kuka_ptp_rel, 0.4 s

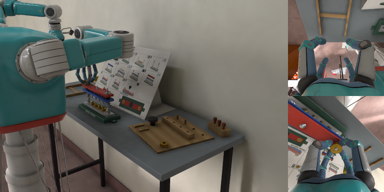R joints 95 8 -70 85 -90 93 -165, 353 96 136, -1 -1 -100, 17 99 -1, 27, tips 0 -19 124, 21 0 123, 0 21 124, -20 0 124. L joints 112 100 -98 129 -69 84 2, 334 367 219, 0 -1 -100, 70 -71 0, 67, tips 0 40 123, 40 0 123, 0 -40 123, -41 0 123. Torso joints 398. Base. Camera -266 -1102 506, 59 74 -32, 78 -62 -1

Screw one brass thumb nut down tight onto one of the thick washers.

R: PTP_REL {A1 -0.01, A2 0.02, A3 -0.02, A4 0.01, A5 0.04, A6 0.12, A7 43.70}
R: GRIP(9.0)
R: SET_thumb({thumb_x 0.0, thumb_y 8.6, thumb_z -4.9})
R: SET_index({index_x -13.8, index_y 0.0, index_z -6.8})
R: SET_middle({middle_x 0.0, middle_y -12.1, middle_z -7.1})
R: SET_ring({ring_x 10.3, ring_y 0.0, ring_z -6.2})
L: PTP_REL {A1 0.09, A2 0.01, A3 0.05, A4 0.02, A5 0.07, A6 0.09, A7 0.05}
L: GRIP(67.0)
